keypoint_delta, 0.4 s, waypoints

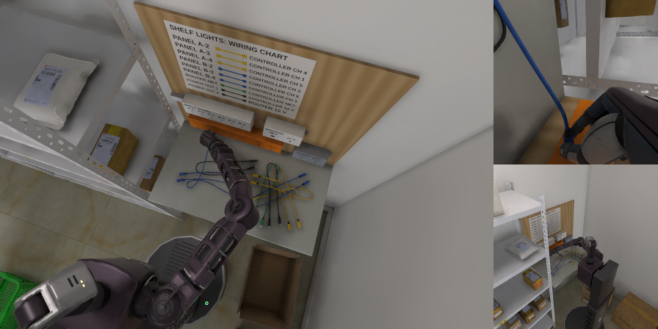R -141 1030 486, 19 69 70, -96 0 27, 2, tips 13 28 104, 13 48 105, 6 38 54, -8 35 48, -19 35 44. Base. Camera 1977, 1 94 33, 100 -1 0

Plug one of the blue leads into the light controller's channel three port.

R503500503496499501504499499t500522491i504478489m500500499r500501499l500500500 B500500500
